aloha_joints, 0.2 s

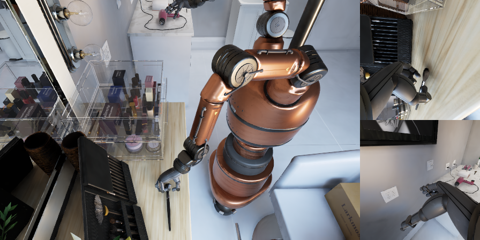R joints -3 7 -26 130 8 -26 40, 499 -356 352, 72 31 -62, 42 -91 4, 81, tips 13 -10 103, 18 89 104, 3 90 105, -11 90 102. L joints 14 62 -27 97 8 -30 -40, 507 459 11, -3 50 -87, -100 -5 1, 15, tips 14 -20 90, 14 -59 91, 5 -37 62, -9 -34 55. Torso joints 329. Camera 474 793 779, -2 -68 -74, -100 2 1
[0.251, 1.074, -0.463, 1.687, 0.145, -0.521, -0.696, 0.19, 0.014, -0.020, 0.090, 0.014, -0.059, 0.091, 0.005, -0.037, 0.062, -0.009, -0.034, 0.055, -0.055, 0.115, -0.456, 2.261, 0.148, -0.446, 0.693, 1.00, 0.013, -0.010, 0.103, 0.018, 0.089, 0.104, 0.003, 0.090, 0.105, -0.011, 0.090, 0.102, 0.329]

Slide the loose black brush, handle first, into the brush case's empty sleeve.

[0.260, 1.083, -0.470, 1.645, 0.157, -0.489, -0.694, 0.13, 0.014, -0.022, 0.090, 0.014, -0.057, 0.091, 0.004, -0.037, 0.062, -0.008, -0.034, 0.055, -0.055, 0.115, -0.457, 2.262, 0.149, -0.446, 0.691, 1.00, 0.013, -0.010, 0.103, 0.018, 0.089, 0.104, 0.003, 0.090, 0.105, -0.011, 0.090, 0.102, 0.329]
